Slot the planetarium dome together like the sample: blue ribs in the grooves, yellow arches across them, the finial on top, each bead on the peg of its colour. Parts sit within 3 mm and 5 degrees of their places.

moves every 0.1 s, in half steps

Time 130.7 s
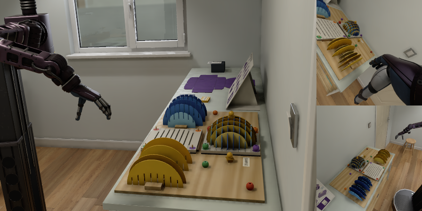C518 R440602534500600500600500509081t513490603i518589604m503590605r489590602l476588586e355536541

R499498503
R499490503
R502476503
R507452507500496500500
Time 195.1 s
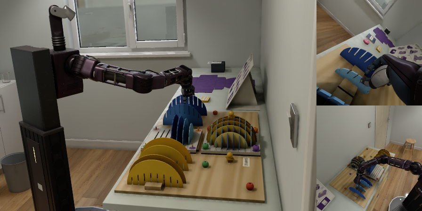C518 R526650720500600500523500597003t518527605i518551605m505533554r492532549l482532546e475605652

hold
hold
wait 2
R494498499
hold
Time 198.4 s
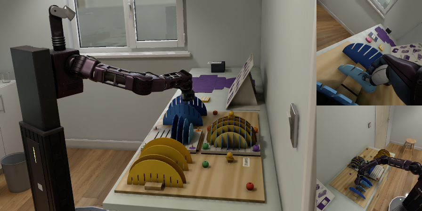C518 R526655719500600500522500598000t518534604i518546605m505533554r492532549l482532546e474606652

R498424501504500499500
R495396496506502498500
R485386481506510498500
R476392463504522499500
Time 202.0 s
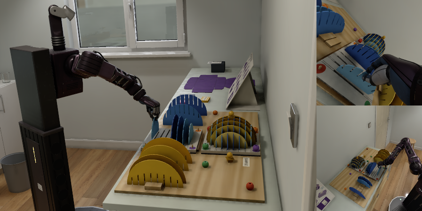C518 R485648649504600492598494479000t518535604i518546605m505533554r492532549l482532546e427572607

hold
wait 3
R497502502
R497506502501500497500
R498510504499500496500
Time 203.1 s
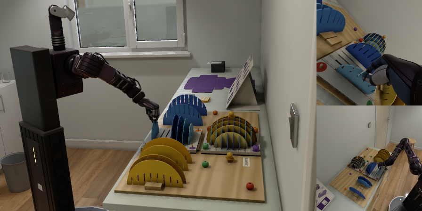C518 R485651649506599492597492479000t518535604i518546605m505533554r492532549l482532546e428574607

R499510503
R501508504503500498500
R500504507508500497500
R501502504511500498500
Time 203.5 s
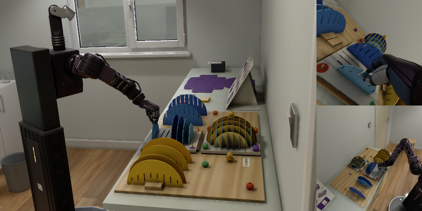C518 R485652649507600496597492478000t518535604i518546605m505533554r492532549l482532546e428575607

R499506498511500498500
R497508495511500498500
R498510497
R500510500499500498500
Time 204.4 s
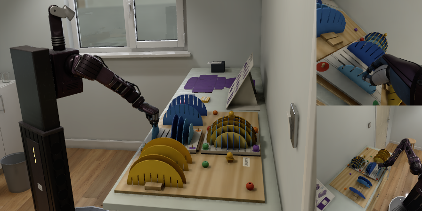C518 R484655648508600500597492478000t517535604i518546605m505533554r492532549l482532546e427576606

Rt503491500i500507500
Rt505485500
Rt507482499i499508500
R499500503t501492500i500505500
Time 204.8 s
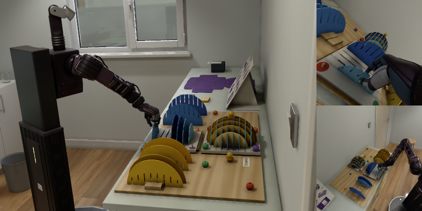C518 R485655648508600500597492478010t523520604i517553605m505533554r492532549l482532546e427576606

Rt497502501i500500501
Rt495507501i501498500
Ri500497500
hold
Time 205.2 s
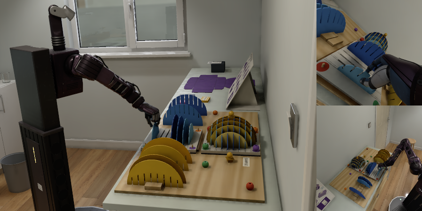C518 R485655648508600500597492478005t519525605i518552605m505533554r492532549l482532546e427576606

Rt499502500i500499500
hold
hold
hold
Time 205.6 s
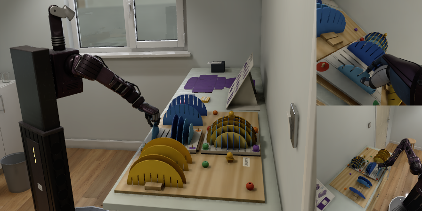C518 R485655648508600500597492478003t518527605i518551605m505533554r492532549l482532546e427576606

hold
hold
hold
hold
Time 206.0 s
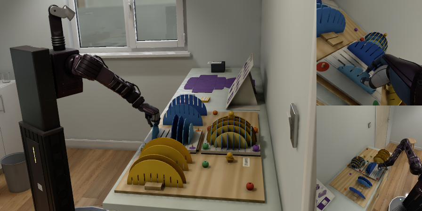C518 R485655648508600500597492478003t518527605i518551605m505533554r492532549l482532546e427576606

hold
hold
R499484503
R499462503e478486495
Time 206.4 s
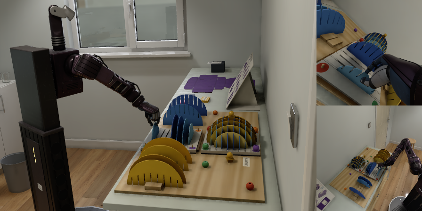C518 R485653648508600500597492478003t518527605i518551605m505533554r492532549l482532546e426575606

R504432509498494501500
R510412520498486501500
R525426541498470501500
R539454560498454501500
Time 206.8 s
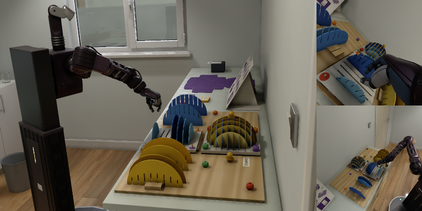C518 R488637654507600500600493494003t518527605i518551605m505533554r492532549l482532546e422567607

R548478569498446501500
R548488574498444501500
R545494573498442501500
R544494571498444504500e561502527
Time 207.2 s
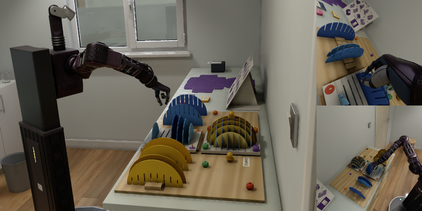C518 R498635669505600501593495535003t518527605i518551605m505533554r492532549l482532546e434565612

R546494570498444504500
R546494570498444501500
R546496570500444500500
R546494570498444501500
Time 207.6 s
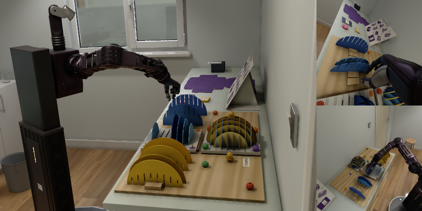C518 R509634684503600501572497570003t518527605i518551605m505533554r492532549l482532546e447569618

R544494571498444501500
R544496571498444501500
R543502570498444501500
R540512569498446501500
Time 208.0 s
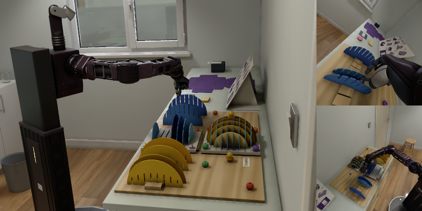C518 R519634698500600501538499593003t518527605i518551605m505533554r492532549l482532546e462587628

R529536552498460501500
R516554532499474498500
R506548513499488498500
R499532503
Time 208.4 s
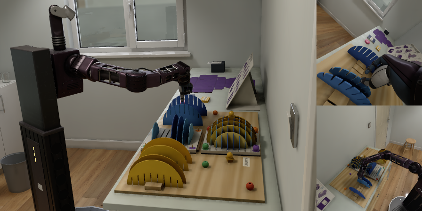C518 R523643704500600500522500598003t518527605i518551605m505533554r492532549l482532546e469599639

R497516499
hold
hold
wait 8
R496498501
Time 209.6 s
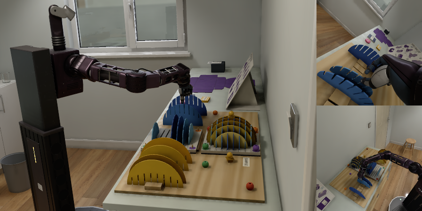C518 R522645704500600500522500598003t518527605i518551605m505533554r492532549l482532546e469600639

hold
hold
R498500501
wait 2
R500510500494500502500
R501522502489500502500
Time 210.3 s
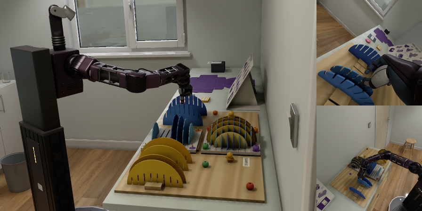C518 R522646704500600499522501598003t518527605i518551605m505533554r492532549l482532546e469600639

R501528502
R498528501497500499500
R497518499
hold
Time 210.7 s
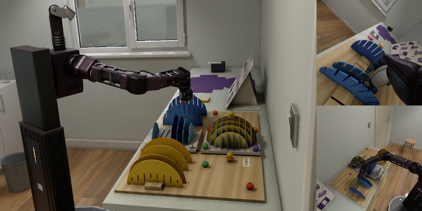C518 R523651704499600495522505597003t518527605i518551605m505533554r492532549l482532546e469602640

hold
hold
Rt500507499i500492499
hold
Ri500494499
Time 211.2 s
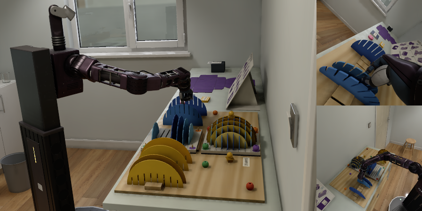C518 R523651704499600495522505597000t518532604i518545605m505533554r492532549l482532546e469602640

Rt500503500
Rt500505500i499497499
Rt500506499i499495498
Rt500507499i499494498
Rt500508498i500492497
Rt501508497i500491496
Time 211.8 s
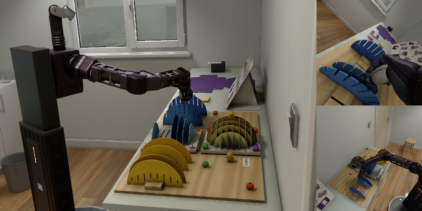C518 R523651704499600495522505597000t517534605i517545605m505533554r492532549l482532546e469602640

Rt501508496i500489495
hold
hold
R497482502
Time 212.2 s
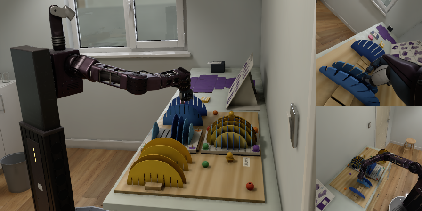C518 R523651704499600495522505597000t518533604i519544604m505533554r492532549l482532546e469602640

R497460502
R498426501
R498400501
R497384499504500499500
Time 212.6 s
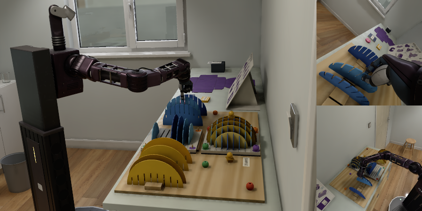C518 R523637704499600495522505597000t518533604i519543604m505533554r492532549l482532546e470599640

R495378496509502499500
R487396480512514497500
R477420460516530495500
R466458441509544496500
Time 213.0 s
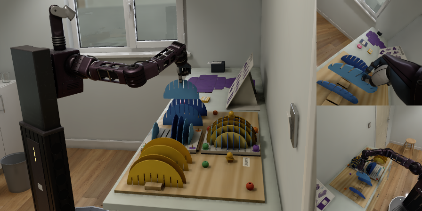C518 R521616700502600504533496594000t518533604i519544604m505533554r492532549l482532546e466591633

R458488432503552498500e419412412
R458506432499556498500e418420429
R460508431499558498500e420426447
R460508431497558499500
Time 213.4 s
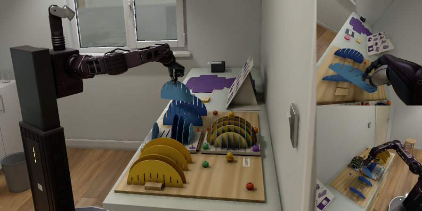C518 R512615685506600503567494574000t518533604i519543604m505533554r492532549l482532546e449573618

R461508432497556499500
R461508432499556498500
R460508431500558500500
R461508432498558501500
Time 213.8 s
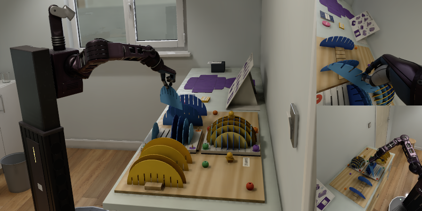C518 R503617670507600499591494540000t518533604i519543604m505533554r492532549l482532546e433561613

R464508433497558499500
R464512433497556499500
R462522434499554498500e461500487
R466552441499550498500e481518486
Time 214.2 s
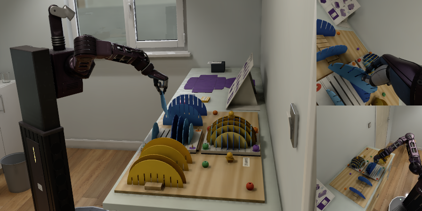C518 R495620654507600495600493500000t518533604i519544604m505533554r492532549l482532546e423558611

R473580451499542498500e501532487
R484588472498526501500
R493580490498512501500
R498556501
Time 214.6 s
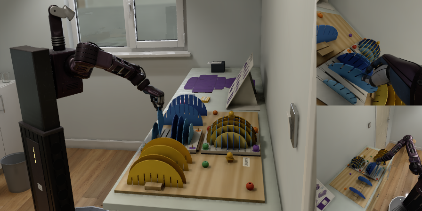C518 R491637647506600493598493479000t518533604i519544604m505533554r492532549l482532546e425565609

R498536504
R498516504
hold
hold
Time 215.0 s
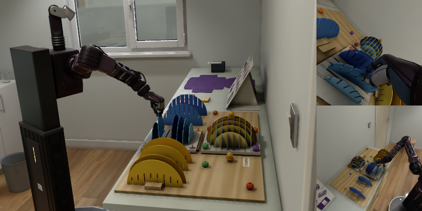C518 R491642647506600493597493479000t518533604i519544604m505533554r492532549l482532546e428567609

hold
hold
hold
hold
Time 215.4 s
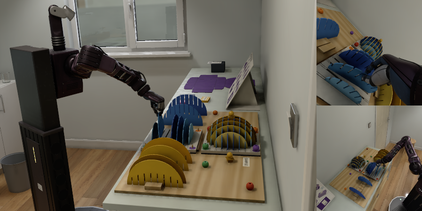C518 R491642647506600493597493479000t518533604i519543604m505533554r492532549l482532546e428567609

hold
hold
R501500502
hold
hold
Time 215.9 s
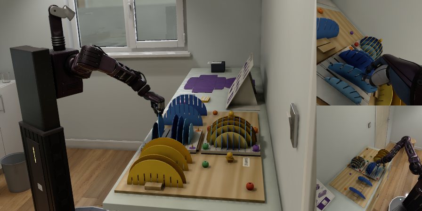C518 R491642647506600493597493479000t518533604i519543604m505533554r492532549l482532546e428567609

hold
hold
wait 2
R501500504499504503500
R501500504499506506500
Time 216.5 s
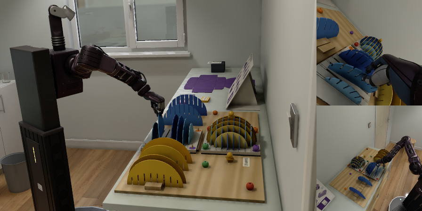C518 R491642647505600493597494478000t518533604i519543604m505533554r492532549l482532546e428567609

R501500502500508507500
R501498502500508507500
R501498502498508508500
R499500503498508508500
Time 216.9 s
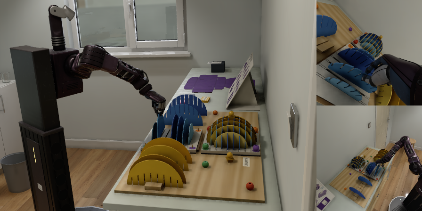C518 R491642647499600493596499472000t518533604i519543604m505533554r492532549l482532546e431567610

R501500502499508506500
R501498502499506506500
hold
R499500503499502503500
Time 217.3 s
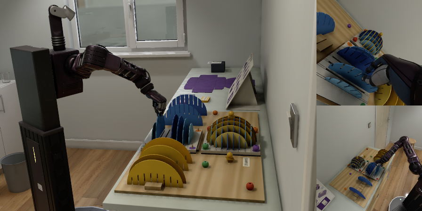C518 R492642647495600492595503468000t518533604i519543604m505533554r492532549l482532546e432567611

hold
hold
hold
hold
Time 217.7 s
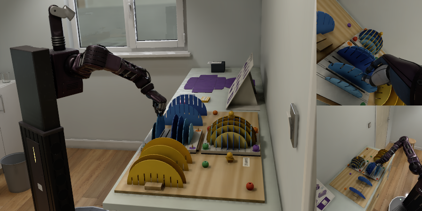C518 R492642647494600492595503468000t518533604i519544604m505533554r492532549l482532546e433567611

hold
R498500504
R497506502
R497510502
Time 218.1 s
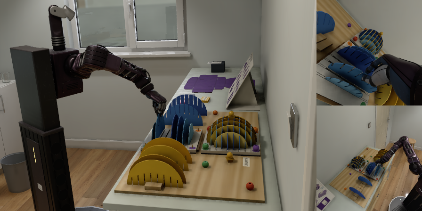C518 R491643647494600492595503468000t518533604i519543604m505533554r492532549l482532546e433567611

R497510502
R497508502
R499508503
R499508503
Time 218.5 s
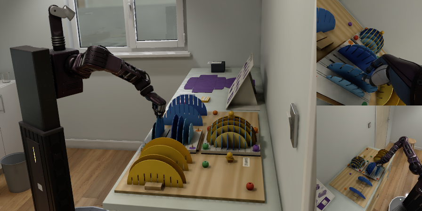C518 R491645647494600492595503468000t518533604i519543604m505533554r492532549l482532546e434568611

R499508503
R499508503502498499500
R500506507505498497500
R500502507508500497500
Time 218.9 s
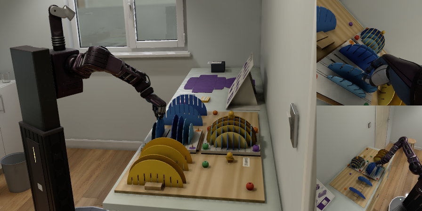C518 R491647647495600494595503469000t518533604i519544604m505533554r492532549l482532546e434569611

R498504501509502499500
R498508497509500499500
R498510494
R499508498
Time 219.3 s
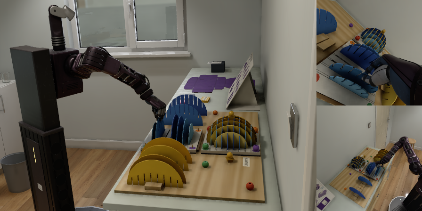C518 R491648647496600500595504469000t518533604i519543604m505533554r492532549l482532546e432569610

R498508501497500499500
R499506503
hold
hold
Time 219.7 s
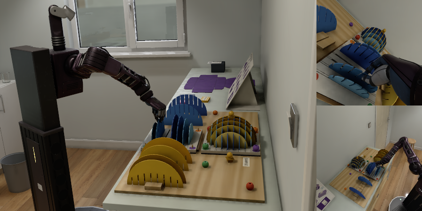C518 R491650647496600498595503469000t518533604i519543604m505533554r492532549l482532546e433569610

hold
hold
R499500503t503493500i501508501
Rt505489499
Rt506486498i500508500
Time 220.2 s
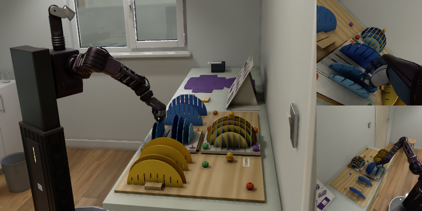C518 R491650647496600498595503468000t521528604i520548605m505533554r492532549l482532546e433569610

Rt501494500i499505500
Rt497502501i499501500
Rt495505502i499499501
Rt496505501
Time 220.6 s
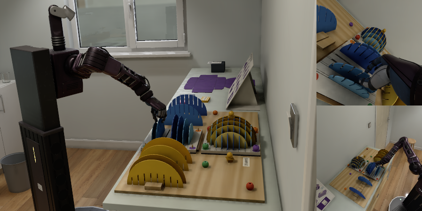C518 R491650647496600498595503469006t520524605i519552605m505533554r492532549l482532546e433569610

Ri499499500
hold
hold
hold
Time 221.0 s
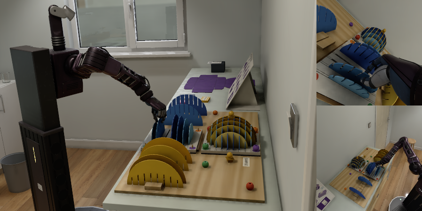C518 R491650647496600498595503469003t518526605i518551605m505533554r492532549l482532546e433569610

hold
hold
R499484503
R499462503
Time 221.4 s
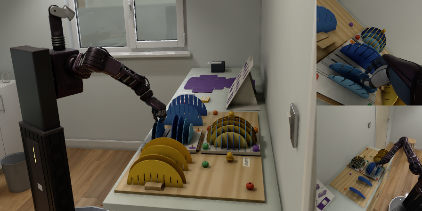C518 R491649647496600498595503469003t518526605i518551605m505533554r492532549l482532546e432569610

R503432508498494501500
R506414517500486500500
R517436537500468500500e488484500
R527470552502452499500
